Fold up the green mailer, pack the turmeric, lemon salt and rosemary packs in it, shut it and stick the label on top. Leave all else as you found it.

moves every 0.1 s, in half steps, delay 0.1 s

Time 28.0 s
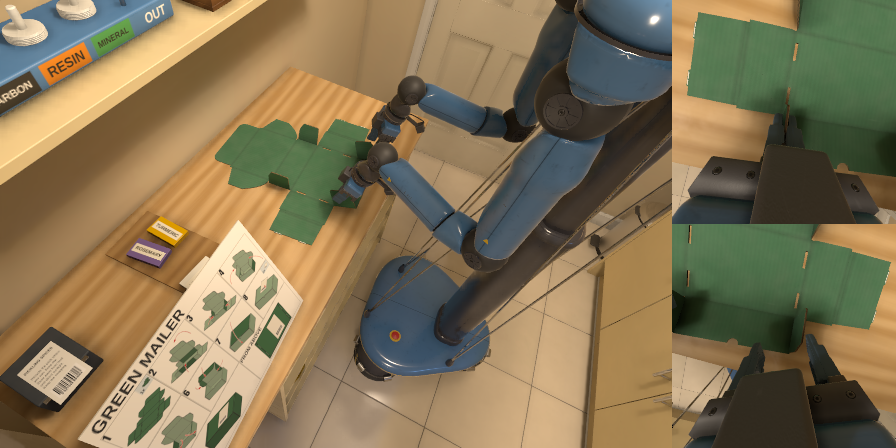C555 R545702464471596504494494600060e641661453 L519713420464592514535500593006e593661350

R486502476504454488500 L484508504481500454500
R488504476504454488500 L484510504481498454500
R488506476504454486500 L484510504481498456500
R484502478504454488500 L486512504483498460500
R486500478504454488500 L490512502487498468500
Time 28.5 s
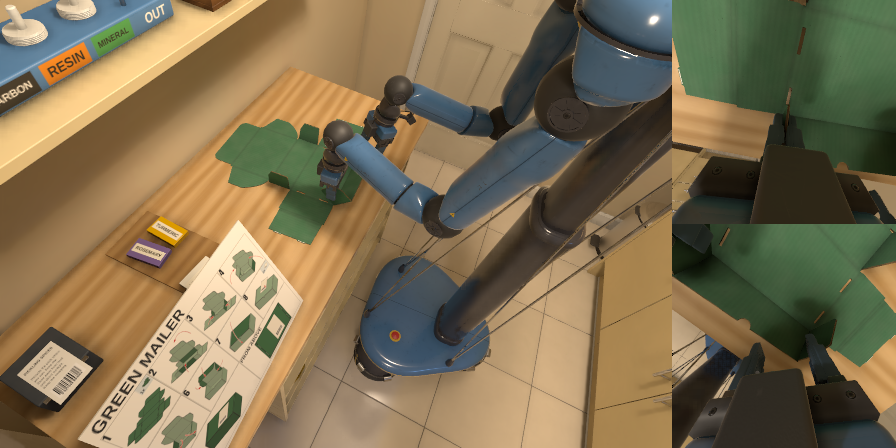C555 R541702457481598499451492587060e631662455 L515713421505600498536500593006e574659368

R488500478506456488500 L494510500494498484500
R486498478506456488500
R488498476504454488500 L500508498498500502500
R488500478504454490500
R486500480506456490500
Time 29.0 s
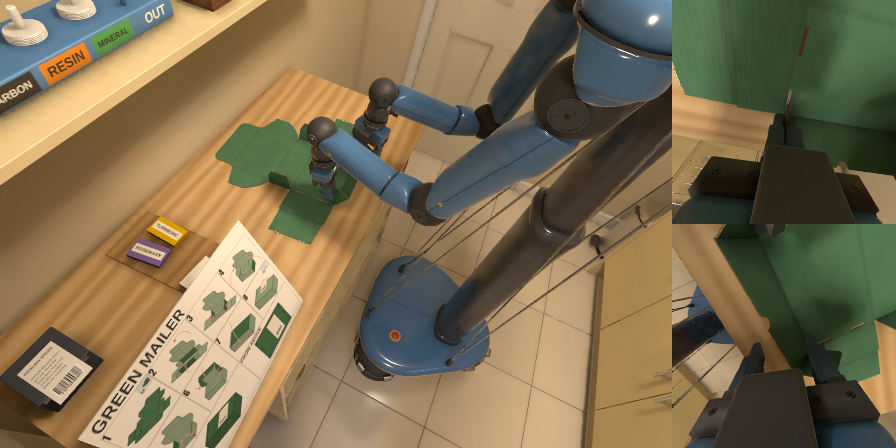C555 R538702451493600498418496557060e620661454 L514713422516599494536500593006e566657374

R486504482506460490500
R492524488502476494500
R498546496500492498500
R498560500
R498562500
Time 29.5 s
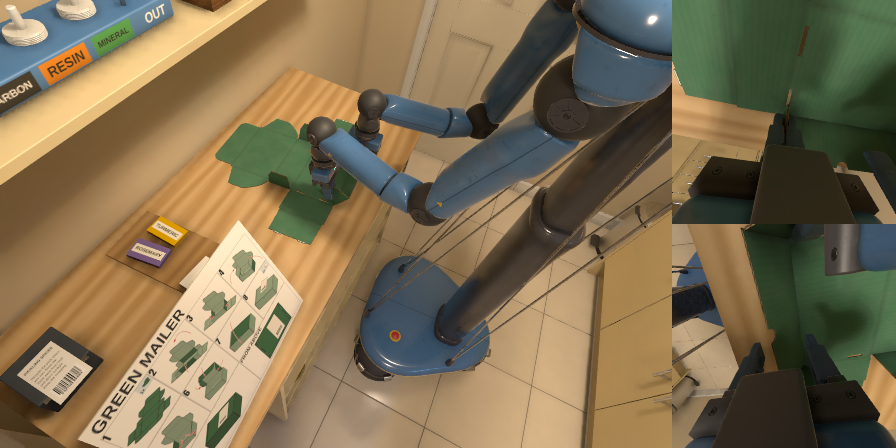C555 R536709448500600500406499535060e615660453 L514713422516599494536500593006e566657374

R500554500
R500540500
R498522500
hold
hold
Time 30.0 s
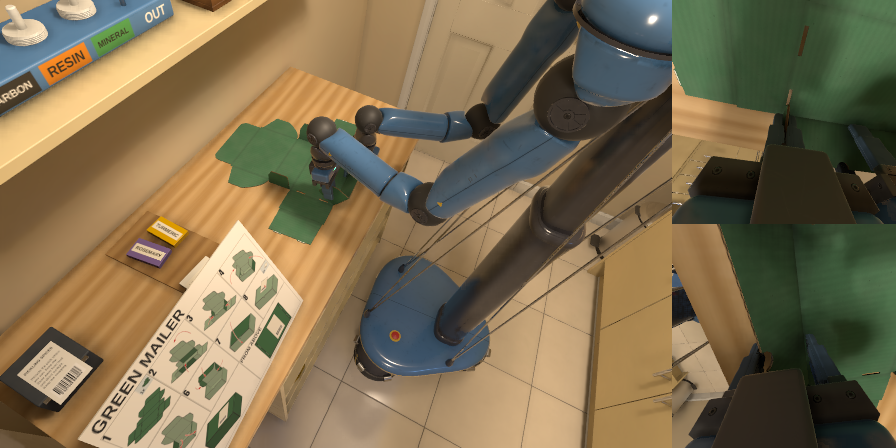C555 R536720448499600500407499536060e615660454 L514713422516599494536500593006e566657374

R500500500
R498500502500500500460 L500508500500498500540
R492500504500500500460 L498506500498500498540
R484498506500500500460 L496506502498500496540
R478496508500502500500 L494504504498500496540
R474496511500502498460 L492496504498502498540
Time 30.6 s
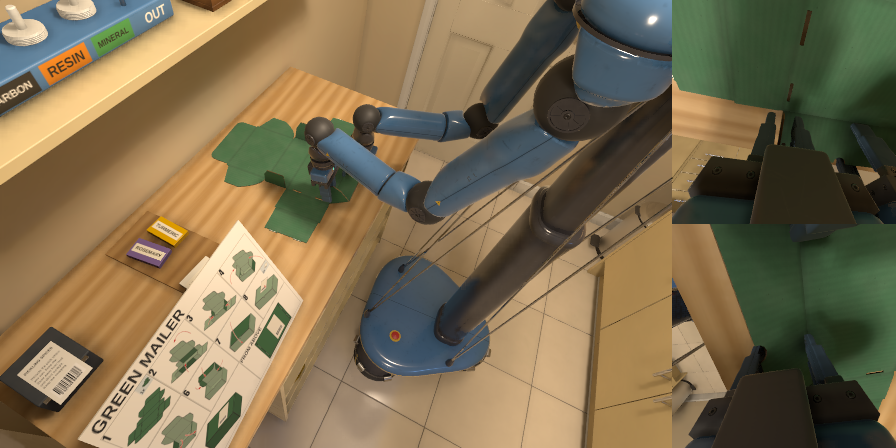C555 R533720449499600500407499536050e614660454 L513714422518598493536499593032e565656375

R478502510500502498490 L488482504500508502540
R490510508498500496490 L478468506504514508540
R498516504498500494490 L466450511508520514500
R500516502498500494490 L458442513510528516500
R502518500498500494490 L452458517510544512500
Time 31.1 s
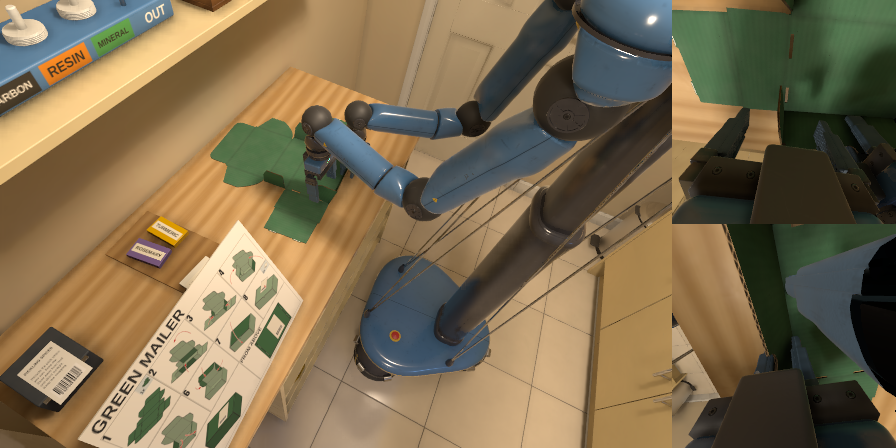C555 R528720451499600500407499537023e609659454 L507705424511599495548499588094e563655376

R506518500496500492492 L448482519506560508500
R506514500498500494494 L448496519504566504500
R504506500498500496493 L448500519504566502500
R504504498498500496495 L450500519502566502500
L452500519502566502500
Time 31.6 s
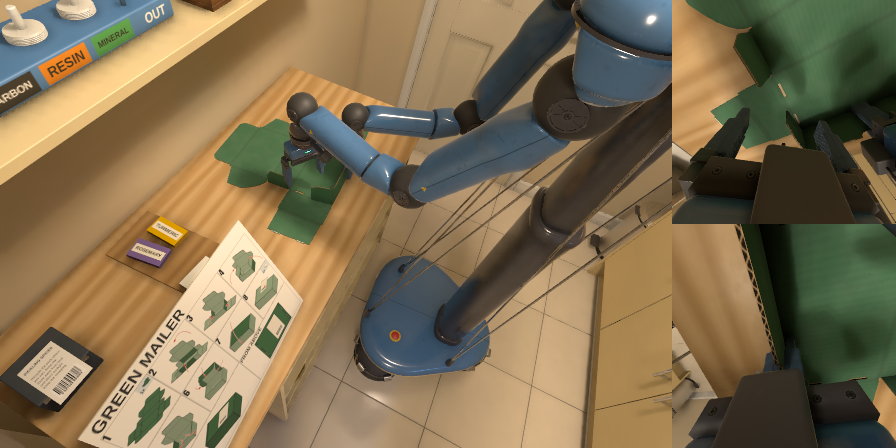C555 R528722451502600499407502537007e607659454 L493701429504600497588498547094e555651381

L450502519504566502500
L450502517504566502500
L450502519504566502500
L452504519504564504500
L462520515502552504500
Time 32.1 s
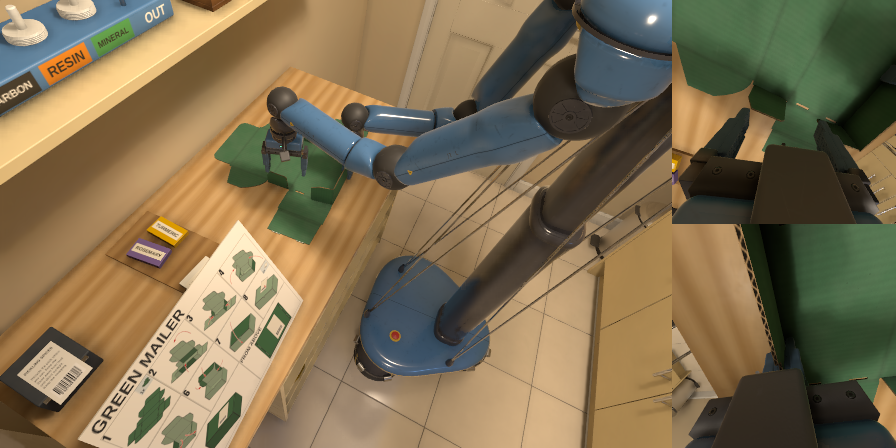C555 R528722451502600499407503537007e607659454 L479702434501600499599499486094e544643387

L474540509502536502500
L486554504502518500500
L496560502
L500556500
L500544500500500502500
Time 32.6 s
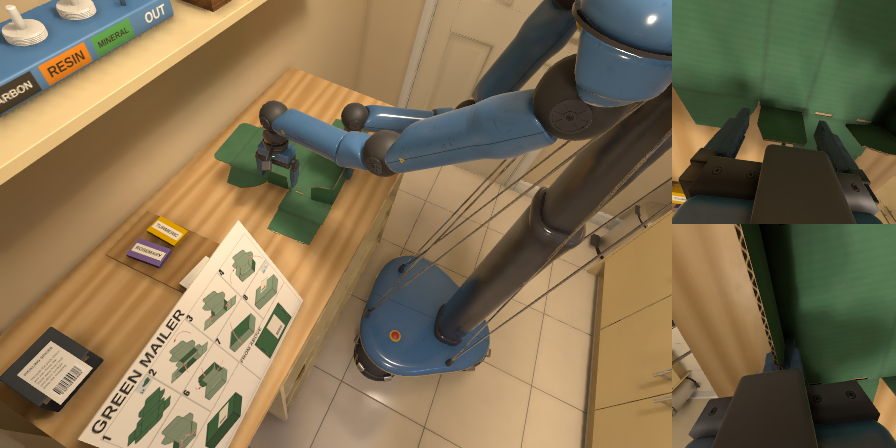C555 R528722451503600499407503537007e607659454 L475715436501600500593499463094e538637391

L500524500
L500506500
hold
hold
L500500500500500500468
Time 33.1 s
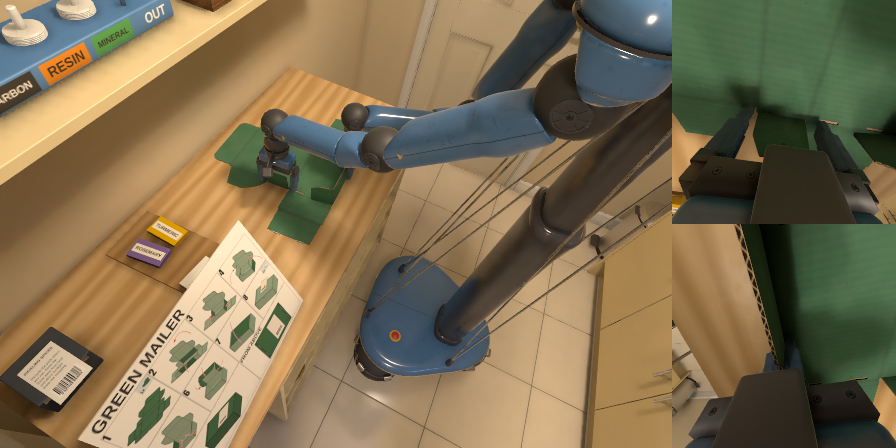C555 R528722451503600499407503537007e606658454 L475719436500600500593500463094e537635392

hold
hold
hold
hold
R502504500
L504506498
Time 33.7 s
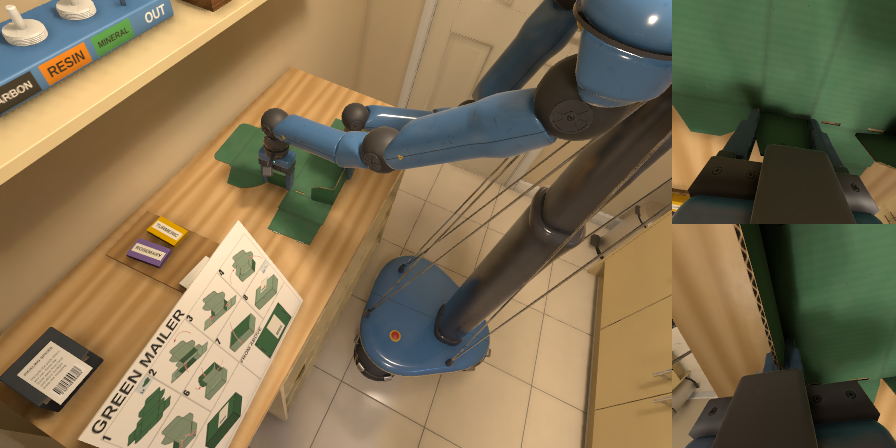C555 R528722451502600499407502537007e607659454 L474719436498600500593502463067e537635392

L504506498500500498492
hold
L504504498500500502500
L506500498502500508500
L506496498506500514500
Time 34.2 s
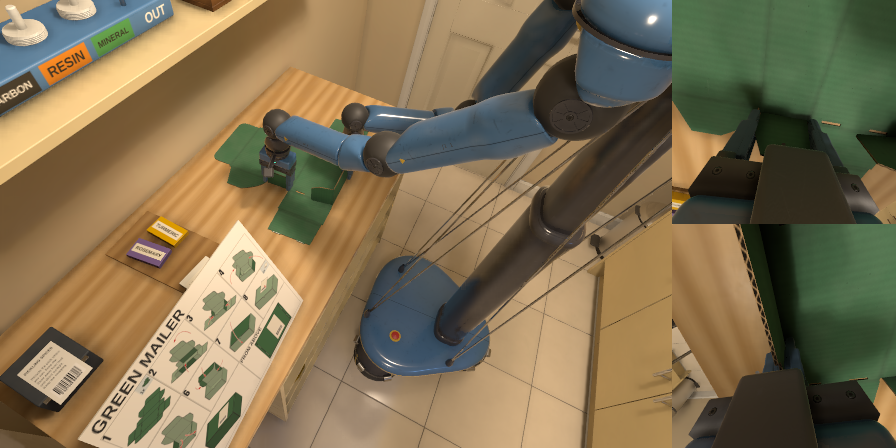C555 R528722451503600499407503536007e607659454 L474719436496600502593505463067e538637391

L506494498508500520500
L508492498511500526500
L508492498513500530500
R502504502500502500500 L508492498513502530500
L508492498511502530500
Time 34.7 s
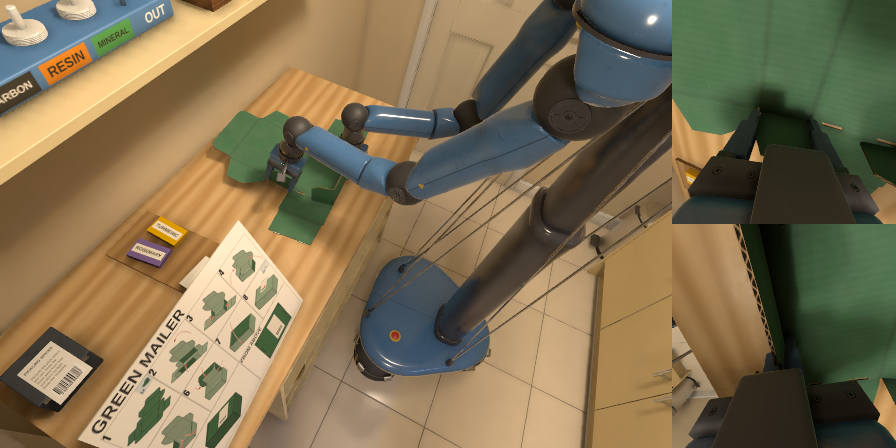C555 R528722451503600499407503536007e607659454 L475717436473596510589529465067e553649382

L508494498511500526500
L508494498508502522500
L506496500504502514500
hold
hold
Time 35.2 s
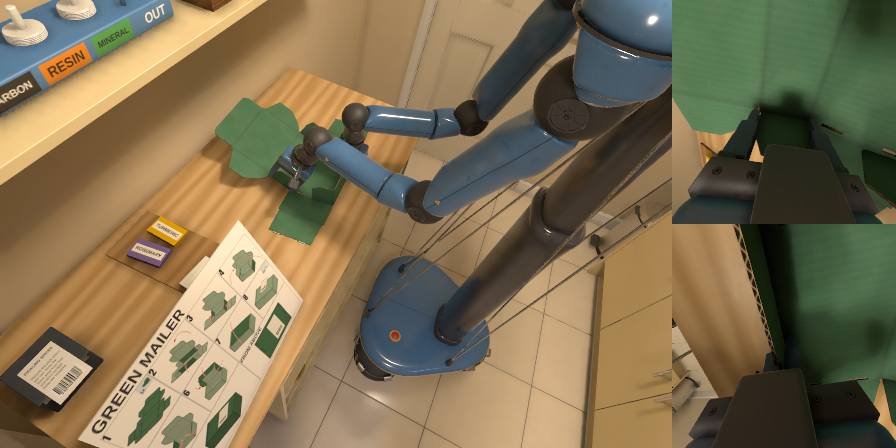C555 R529722451502600499407503536007e607659454 L477715435456588517582547468067e564656375

hold
L506500498498502494513
L512496496494502484500
L518488496487502470500
L524480496483502456500
L520474494481502452500
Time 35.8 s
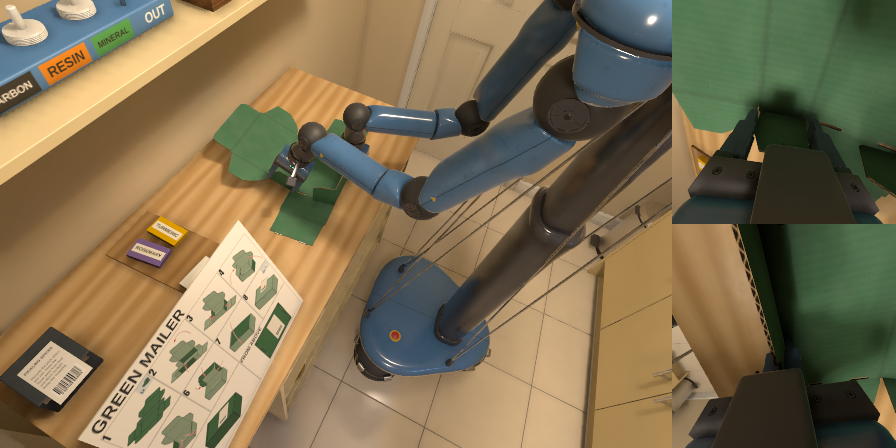C555 R529722451502600499407502536007e608659454 L477715434463592514586539467071e560654378

L522478492481502452500
L526480489481502456500
L530482487483500462500
L534486485487500472500
L536492483492500480500
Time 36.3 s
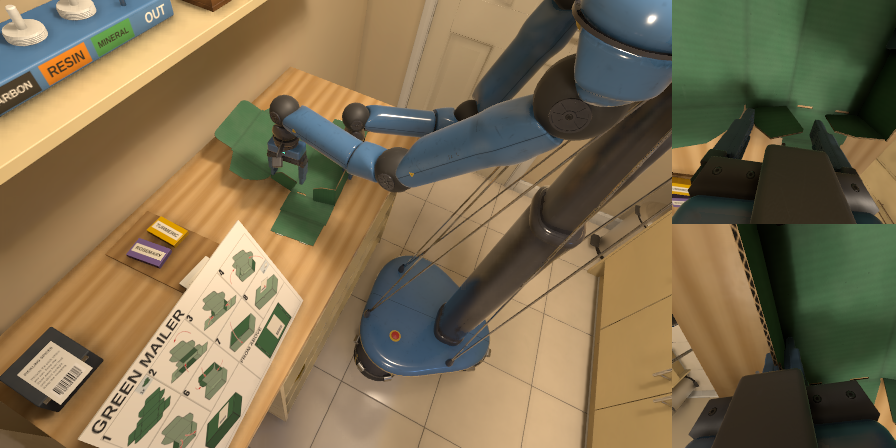C555 R529722451503600499407503535007e607659454 L483706433505600498593494463081e545643387

L538498483496500486500
L540504481
L542510481
L542516483
L538520483
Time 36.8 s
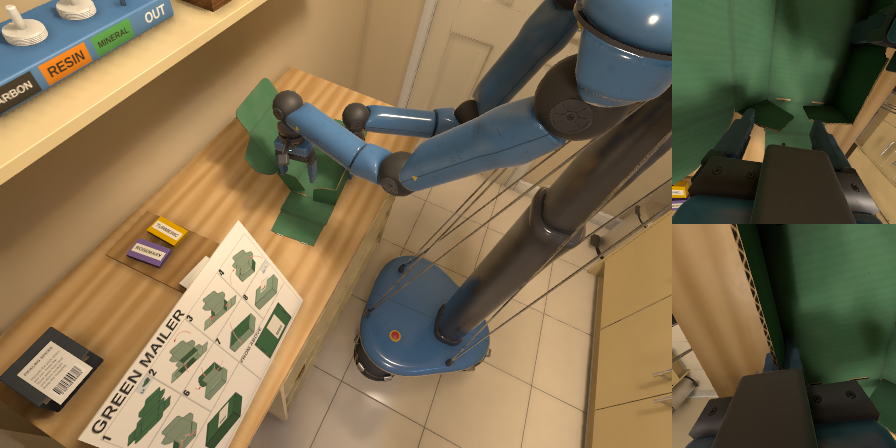C555 R529722451503600499406503535007e607659454 L490702430512599496592487463081e548646385

L536524483
L532528485
L526528487498500494500
L520528490500500500500
L512528492502498508500
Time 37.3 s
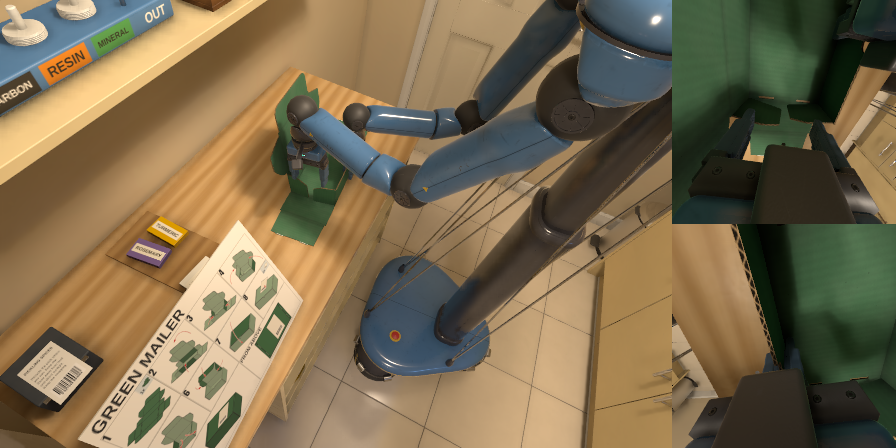C555 R529722451502600499406503535007e607659454 L499703427511599496592488463080e555651381

L508526494504498512500
L506524494504500512500
L504520496502500506500
hold
hold
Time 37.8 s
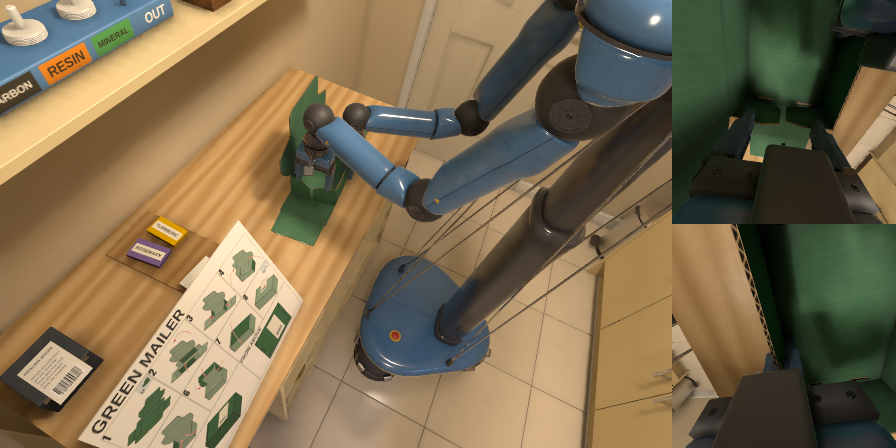C555 R529722451502600499406503535007e607659454 L501705426498600500593502463080e563655376

R496498500500502500540 L502516496500500498490
R496494500500500500540
R498494500500502500540
R498496500498502502540
R498496500498502502540
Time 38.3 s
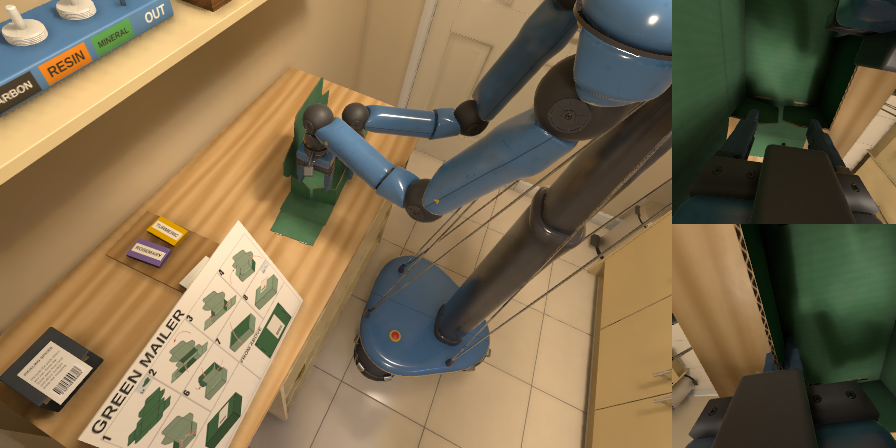C555 R529721451503600500406503535007e607659454 L502705426500600500593500463070e563655376

R498496500498502500535
R498484500500500500500
R498466500
R500442500500498502500
R498424500502500502500 L496514498500498502500
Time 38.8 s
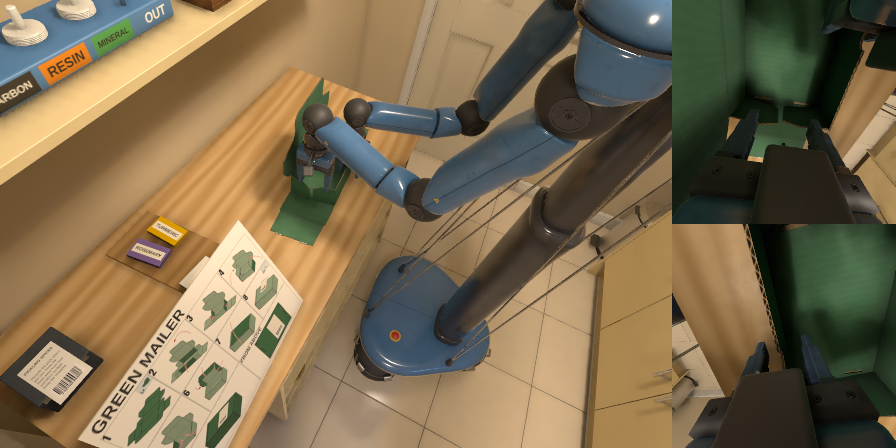C555 R529717451502600499406502535053e608659454 L502705426501600500593499463070e563655376

R496422506502508502500
R494432512500518502500
R490460524500536500500
R487488536500554500500
R485500540500562500500
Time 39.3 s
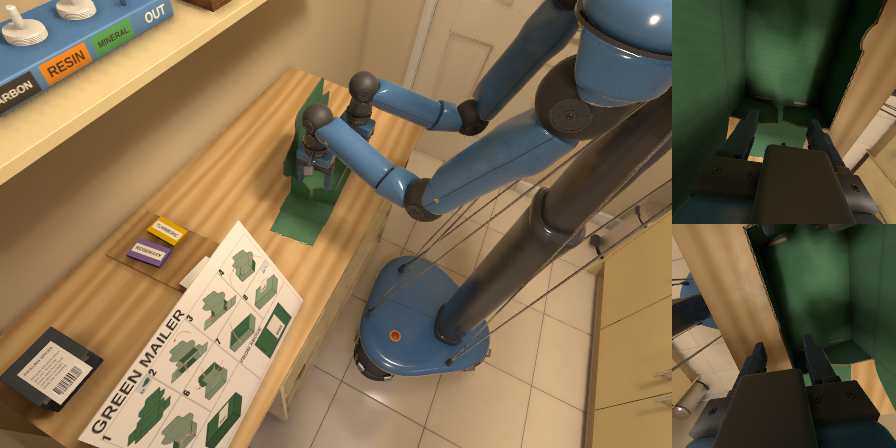C555 R529699454499600500413499549053e606658454 L502705426501600500593499463070e563655376

R485502540500564498500
R485502540500564498500
R485502540500562500500
R487500540500562500500
R487500540500562500500
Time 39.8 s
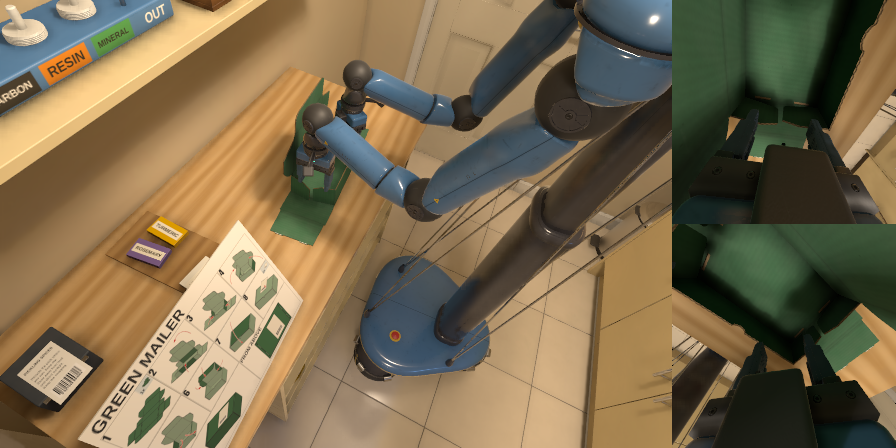C555 R525699465500600500456500590053e603657457 L502705426501600500593499463070e563655376

R485502540500564500500
R485502540500564500500
R485504540500562500500
R487512538500558500500
R491538526500540500500
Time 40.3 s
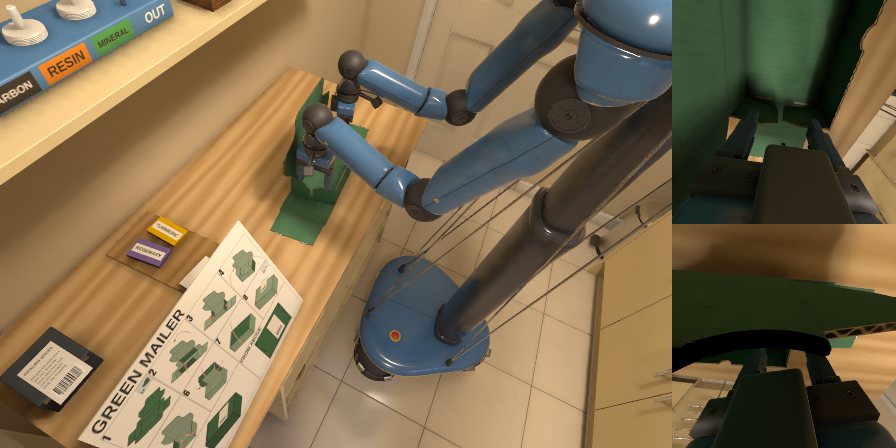C555 R522699476499600500515500599053e599656461 L502705426501600500593499463070e563655376

R494562512500518500500
R496574504
R496572500
R498560500502500500500
R498544500
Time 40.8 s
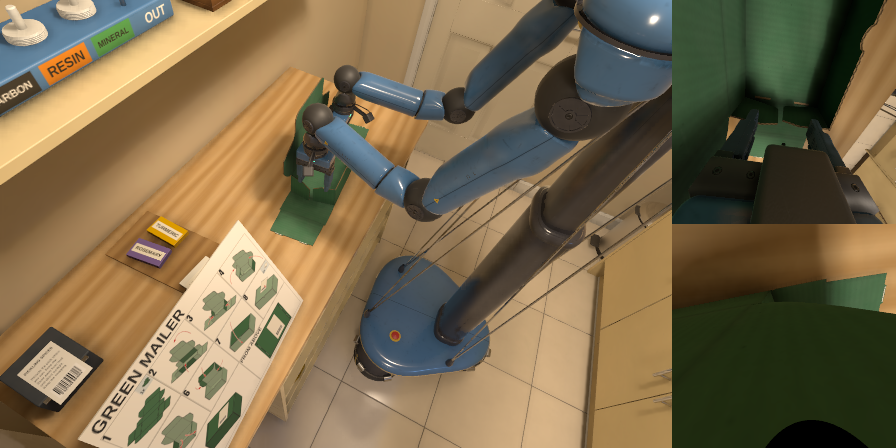C555 R521715480500600500534501594053e598656462 L502705426501600500593499463070e563655376

R498524500
hold
hold
hold
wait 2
R494502500
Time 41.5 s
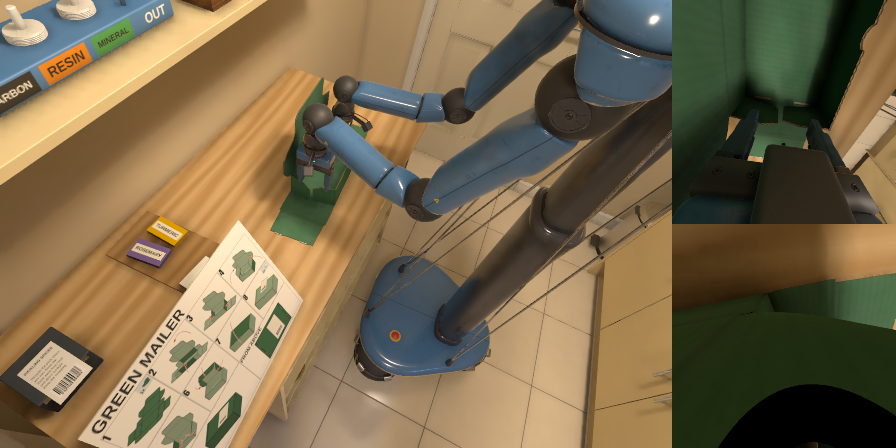C555 R521720480499600500534500594053e598656462 L502705426501600500593499463070e563655376

hold
hold
hold
R498500498500500500460
R496500494500502500460
R496504492500502500460
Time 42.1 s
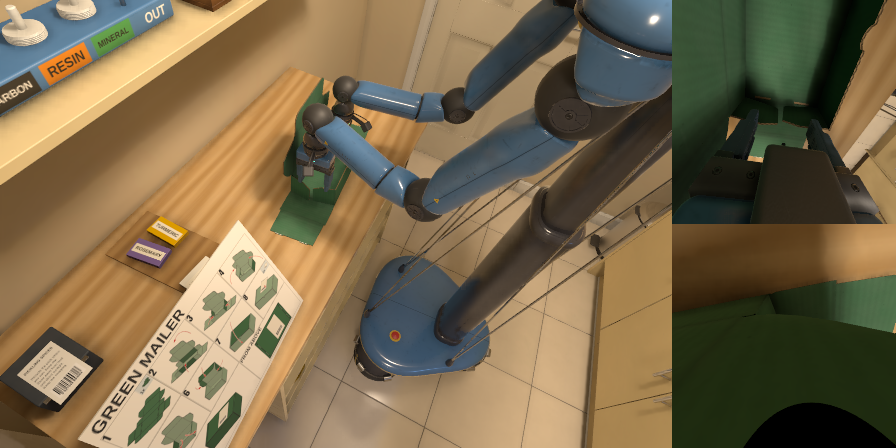C555 R520720479499600500534500594053e598655462 L502705426501600500593499463070e563655376

R496506494500500500460
R496504496500500500464
R496504498
R496508498
R498512498
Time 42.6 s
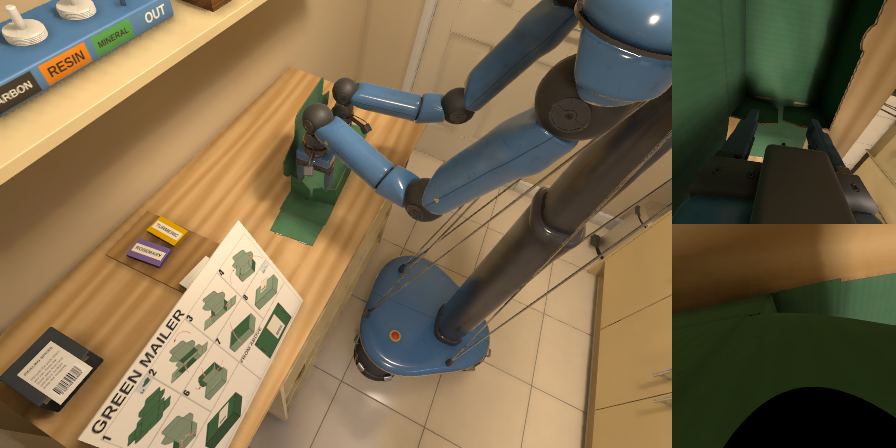C555 R520721478499600501535500594007e598655462 L502705426500600500593499463070e563655376

R498516498
R498522498
hold
hold
hold
L496498500500500500525
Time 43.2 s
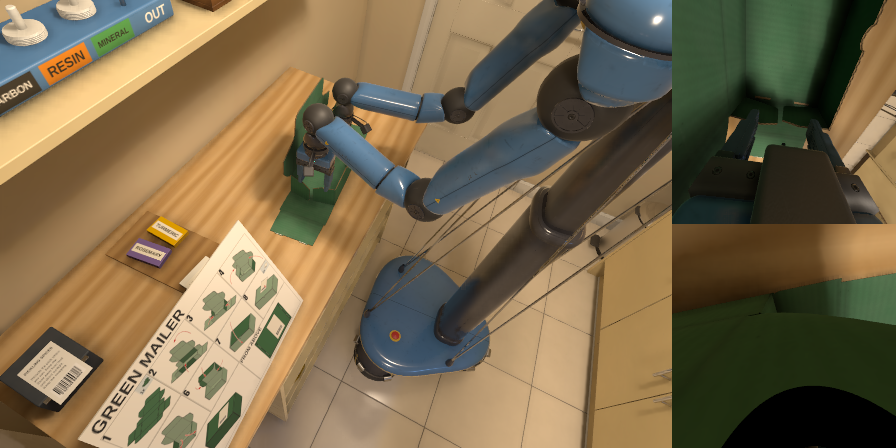C555 R520721478499600500535500594006e597655462 L502705426500600500593500463069e563655376

L496482498500498500500
L492470492500484502500
L488472486500466500500
L486486480502450498500
L484498476502440498500
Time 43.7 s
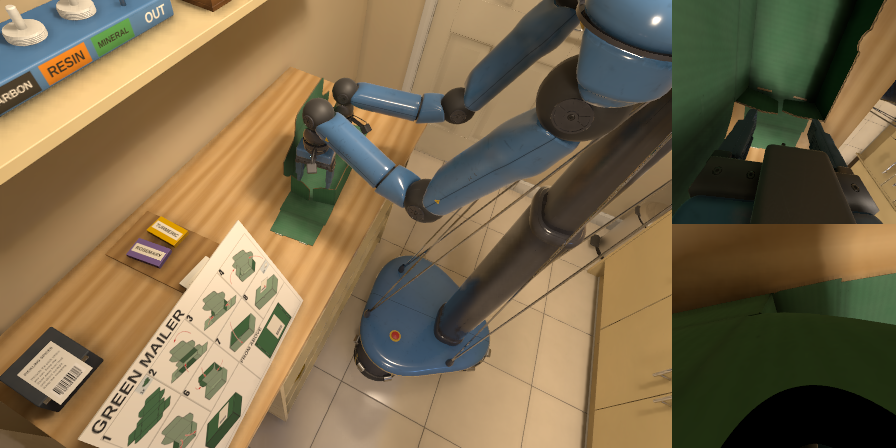C555 R520721478499600500535500594006e597655462 L502700424500600500596500472074e562655376

L483504472500438498500
L483506472500438498500
L483506472502438498500
L483506472502436496500
L483506472500436496500
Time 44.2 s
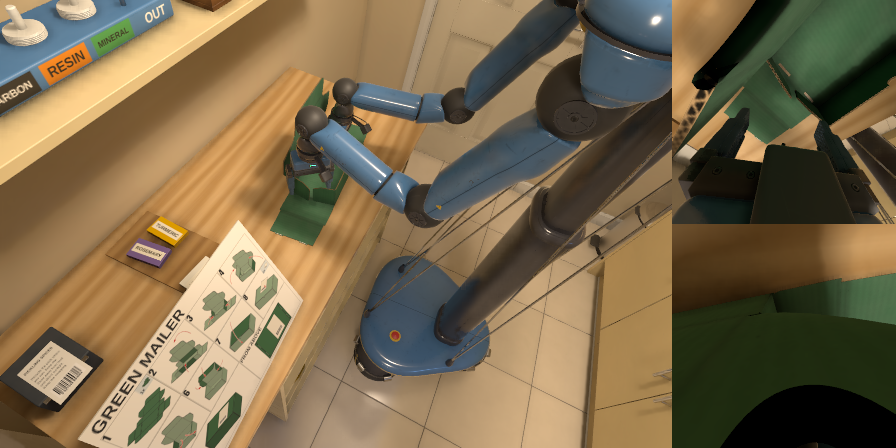C555 R520721478499600500535500594006e598655462 L498699416501600502594498534094e563656372

L483506474500438498500
L483508474500438498500
L483510472500438498500
L483524468500442498500
L481542464502448498500
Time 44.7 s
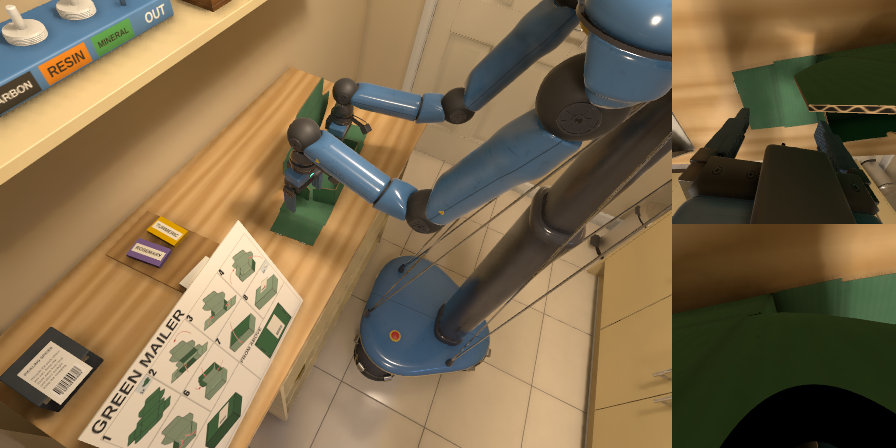C555 R520721478499600501535500594006e598655462 L495701408502600504558496581094e563657369

L481558466502468498500
L483564472500488498500
R498522500 L488556478498496500500
L490542486
L494524494
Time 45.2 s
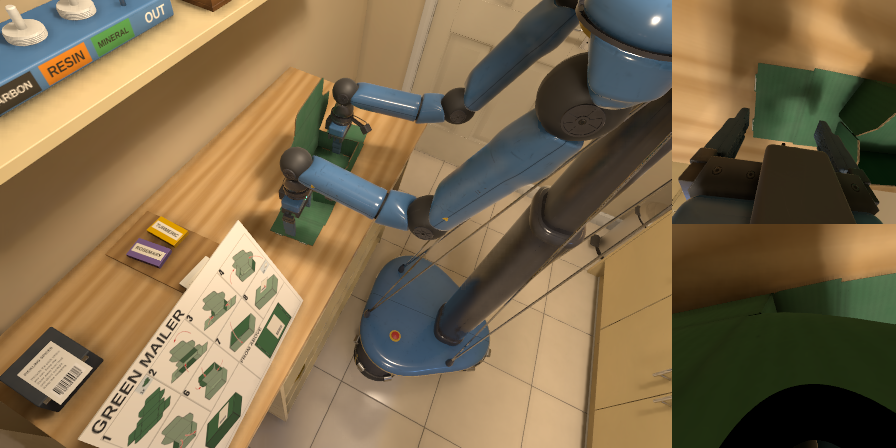C555 R520721478499600501535500594006e598655462 L492715399502600505534495594094e564657366

hold
hold
hold
hold
L494504502
L492504502
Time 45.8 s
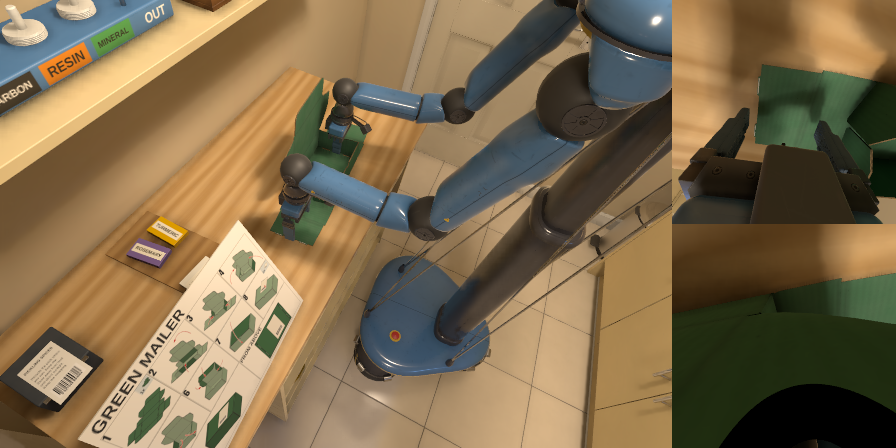C555 R520721478499600501535500594006e598655462 L491717398501600505534495594094e564658365

L490504504
hold
hold
R498522500498500498500
hold
L498512502
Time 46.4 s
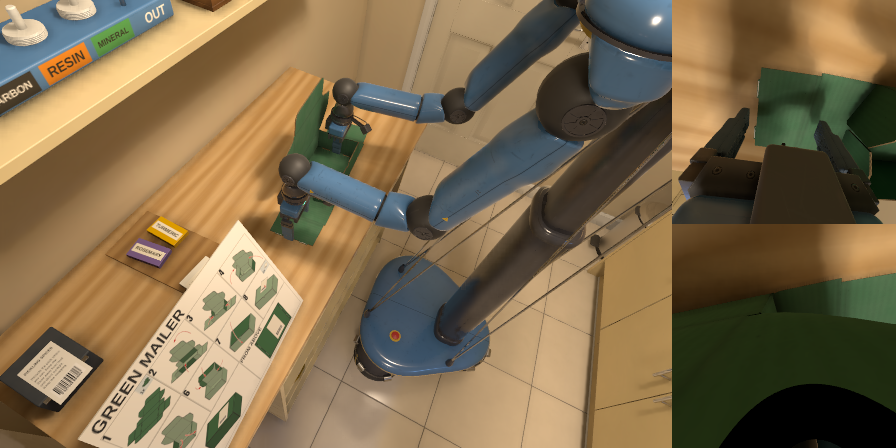C555 R520721478499600500535500594006e598655462 L491718399501600505534495594094e563657366

L498526504
L500530508498500498500
L500522510
L500514510498500500500
L500508514
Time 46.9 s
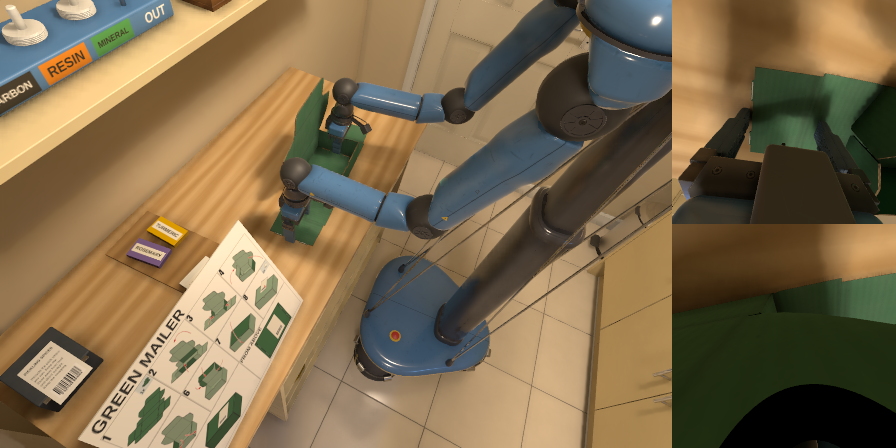C555 R520721478499600500535500594006e598655462 L491722399502600504535496594094e563657366

L500506516498500500500
L498502512494500502500
L498500510492500502500
L498500510490500502500
L498490512498500500500
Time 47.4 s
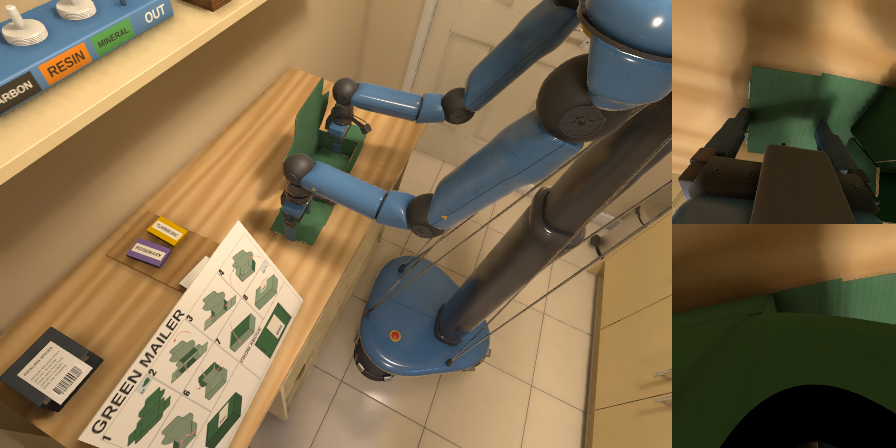C555 R520721478499600500535500594006e598655462 L492722400499600498534502594094e563657367

L500474516518500494500
L502460520532500487500
L504452524536502485500
L507454534532502487500
L513464548524500492500
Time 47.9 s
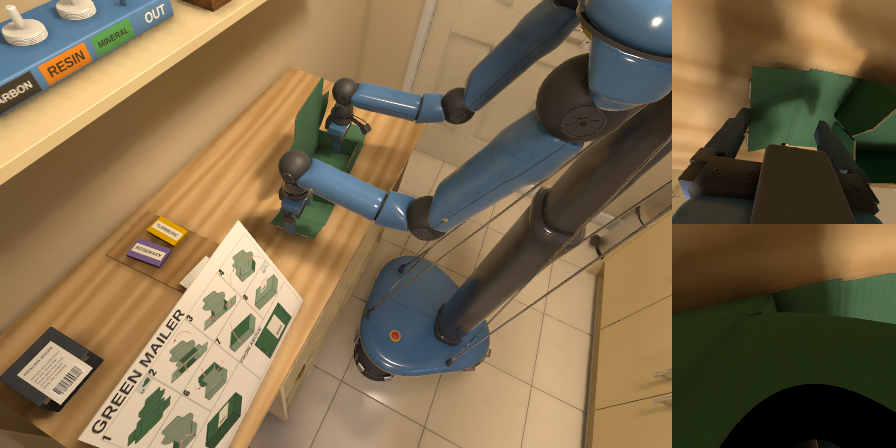C555 R520721478499600500535500594006e597655462 L492713402505599513534486593094e563657365

L517478560516500494500
L521492568512502494500
L521506572508502496500
L521522570504502498500
L519534562500502498500
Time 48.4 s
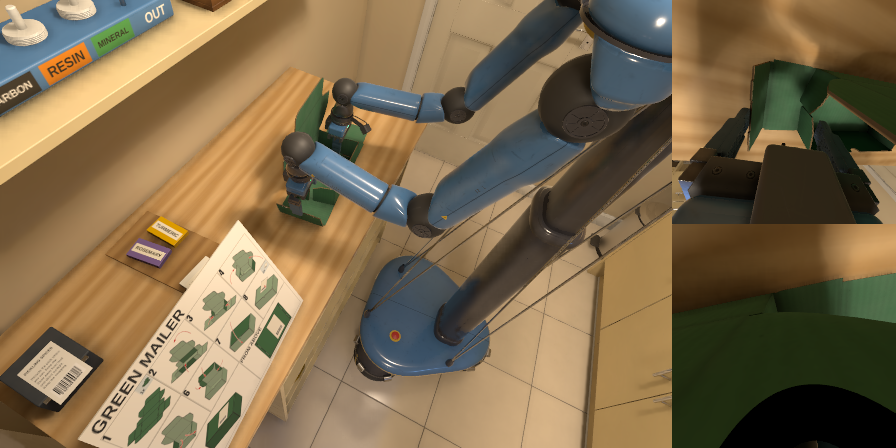C555 R520721478499600500535500594006e597655462 L496702413507598520533479592094e562657368

L513542548498502498500
L505548524498502500500
R500522502500500498500 L494558498498502500500
L488564482498502500500
L485556476494502504500
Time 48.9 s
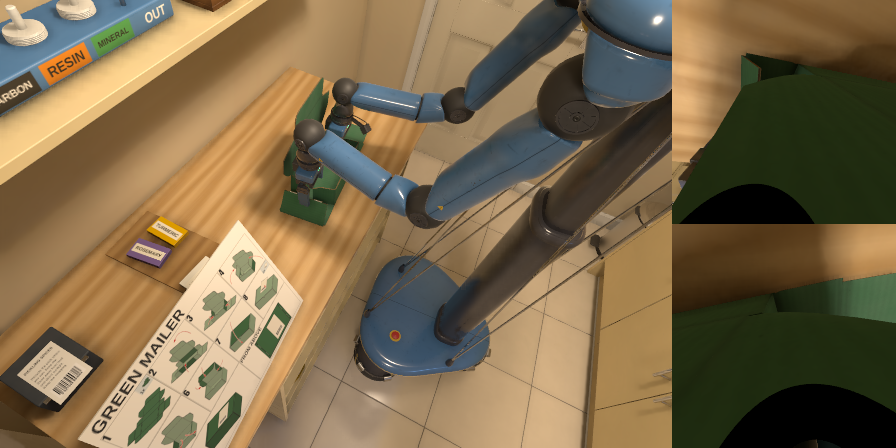C555 R520721478499600500535500594006e597655462 L500710422505599512534487593094e563656372

L490554480490502504500
L494546492490500504500
L498532506494500502500
L500516516498500500500
L500500518504500498500
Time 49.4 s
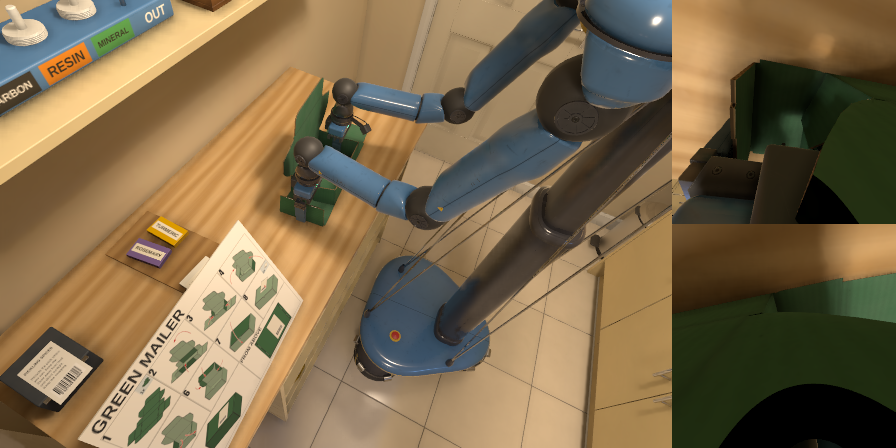C555 R520721478499600500535500594006e597655462 L498722417501600503534496594094e563656372

L500486518512500496500
L500470518524500492500
L500458520536502487500
L500452518544500483500
L502446516550500481500
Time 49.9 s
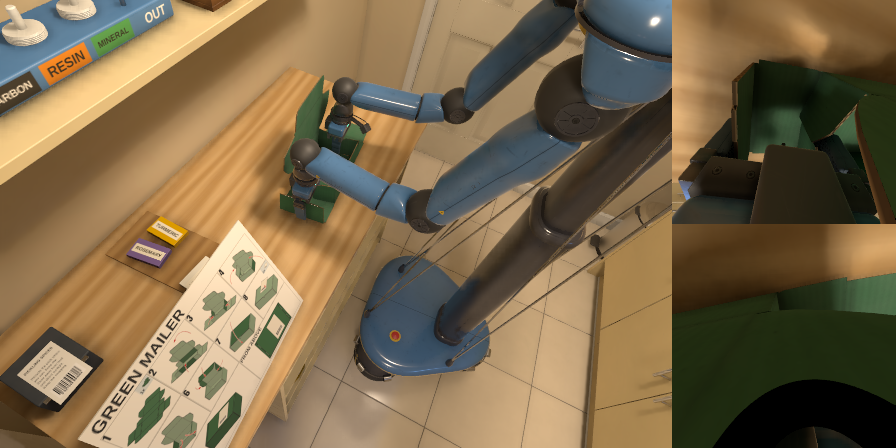C555 R519721478498600498535502594006e598655462 L498717418506598517534482592094e564657369

L502438520556502481500
L504440524556502479500
L507446530556498483500
L509454534554492491500
L509464534550488495500
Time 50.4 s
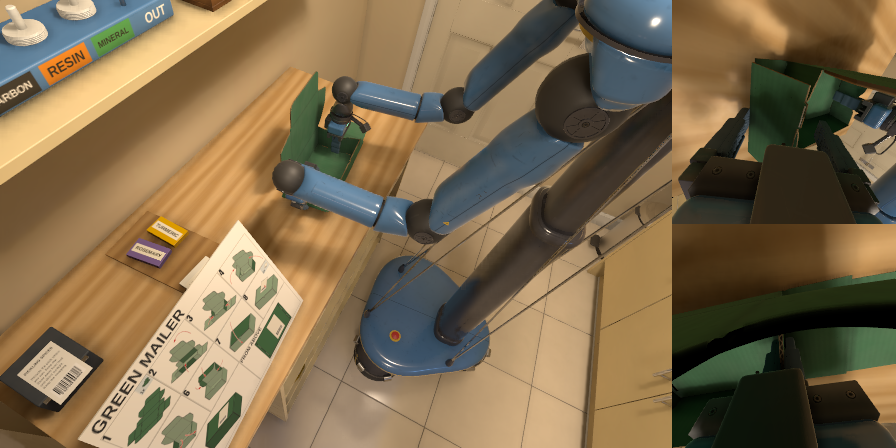C555 R519721478498600500535501594007e597655462 L499703421521578559526437573094e563657363

L509474534546482499500
L511486536540480501500
L513498534534480501500
L511510530526484499500
hold
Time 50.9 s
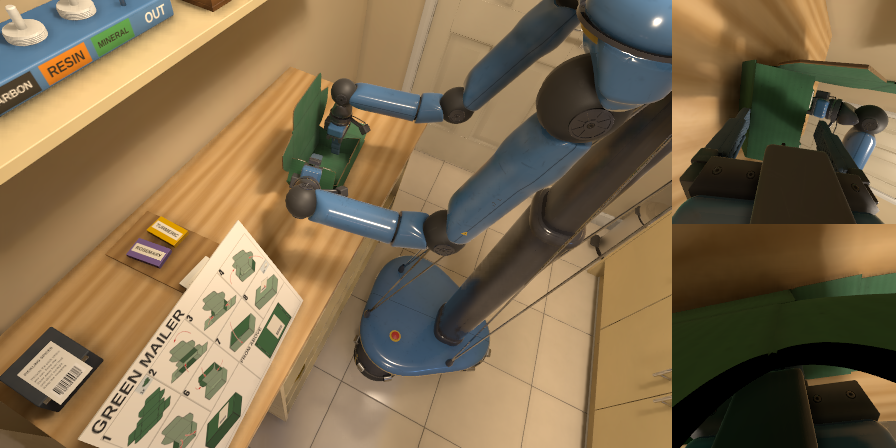C555 R519722478499600500535500594006e597655462 L501694426507551586518415549093e573660359

hold
hold
hold
L496502518508500498460
L493506530516502494500
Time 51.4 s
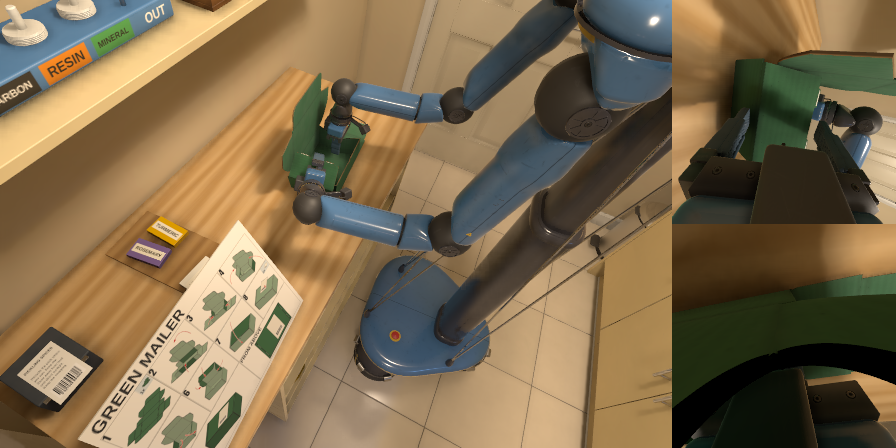C555 R519722478499600500535500594006e597655462 L502696429505546589516412544094e576661358

L492514518514502494500
L492520502508500496500
L494518498502500500500
L494516500494500502500
L496516504486498506500
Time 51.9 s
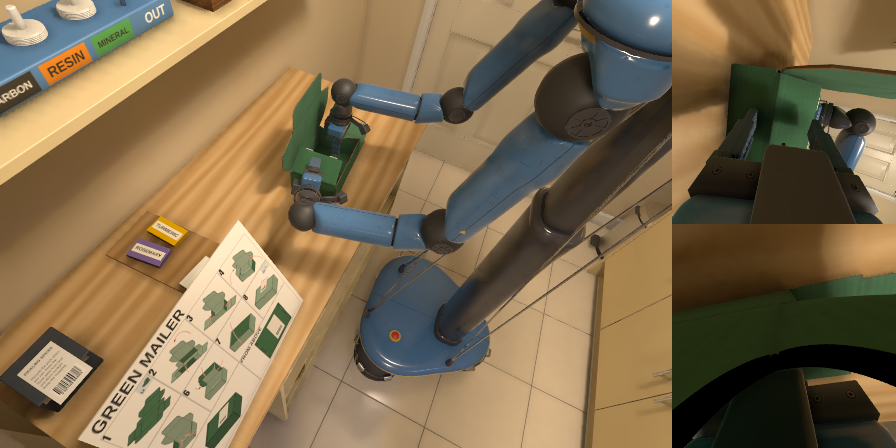C555 R519722478499600500535500594006e597655462 L501699432507537593514408536067e572660359

L496514508482496508500
L496514512478492510500
L494512516474490517500
L492518520459488527500
L486524522443486537500
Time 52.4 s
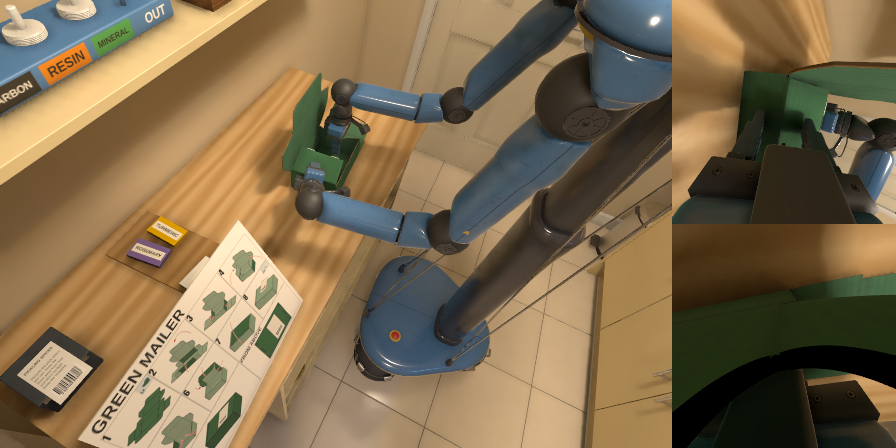C555 R519722478499600500535500594006e597655462 L500703433498554584520417553054e576661359

L486528522435488541500
L488534520429492539500
L488538516431496535500
L488540508441498529500
L490542498456498521500
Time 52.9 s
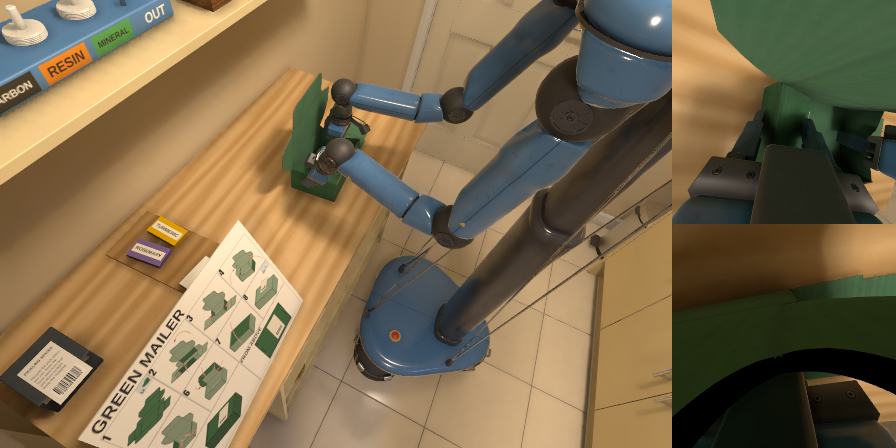C555 R519722478499600500535500594006e597655462 L497710438466586538534473590054e578661364

L490540484472500513500
L490530480486500506500
L494516488494500500500
hold
hold
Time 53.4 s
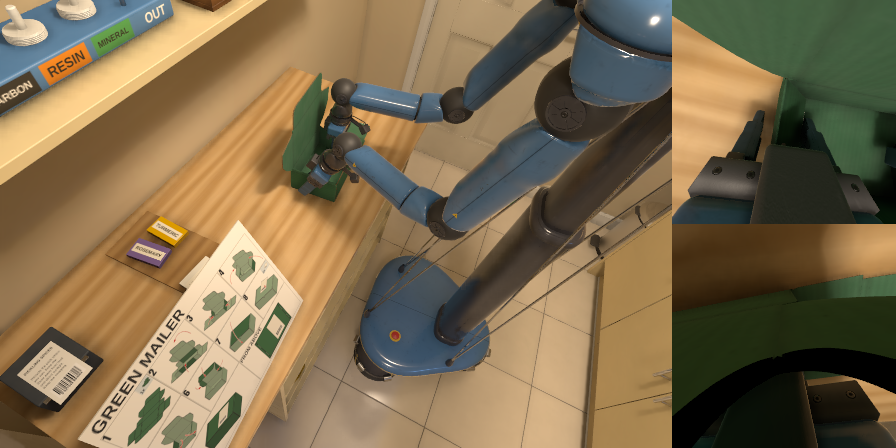C555 R519722478499600500535500594006e597655462 L496718435456588517535499594054e576660368

L496504500500500500460
L496504498500500500460
L496504496500500500460
L494504494
L494504492498500500460
L492502490498500502468
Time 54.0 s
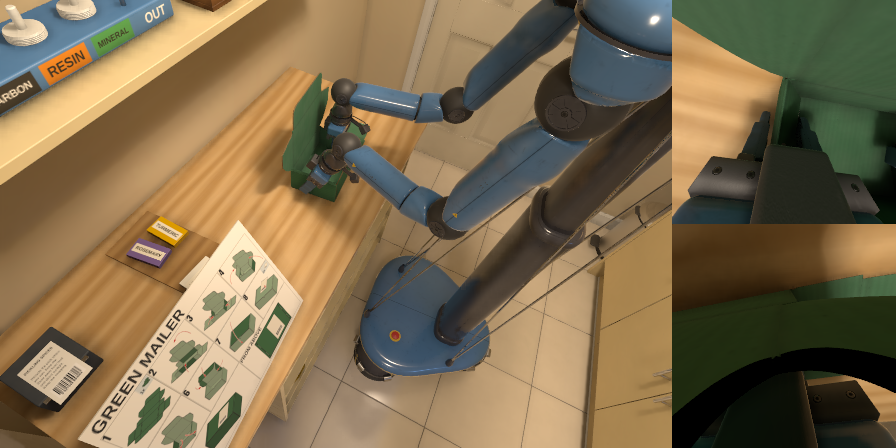C555 R519722478499600500535500594006e597655462 L496718435457588518536499593032e576660368

L494502496
hold
hold
hold
L496502500500500500500
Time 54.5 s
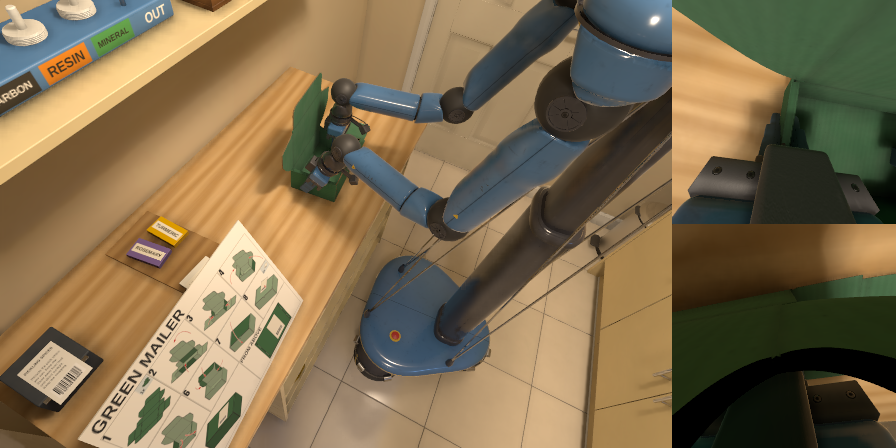C555 R519722478499600500535500594006e597655462 L495718434456588517535500594013e577660367

hold
hold
hold
hold
hold
